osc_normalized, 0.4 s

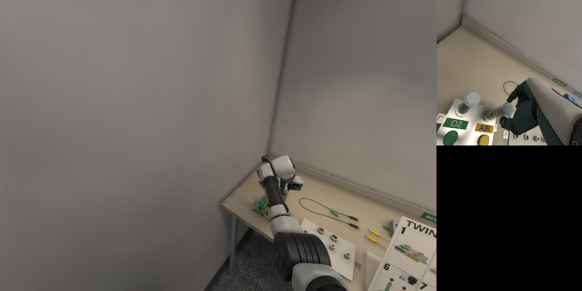R 686 -232 154, -1 1 -100, 67 -74 -1, 19, tips 14 23 124, 15 70 125, 7 45 70, -10 42 62, -21 40 57. Base. Camera 84 10 719, 86 12 -49, 14 -99 0

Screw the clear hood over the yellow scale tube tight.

[0.000, 0.000, 0.000, 0.000, 0.000, 0.000, 0.45, 0.006, -0.047, 0.000, -0.001, 0.056, 0.000, -0.006, 0.000, 0.018, 0.000, -0.012, 0.029, -0.002, 0.000, 0.011, 0.000, 0.000, 0.000]
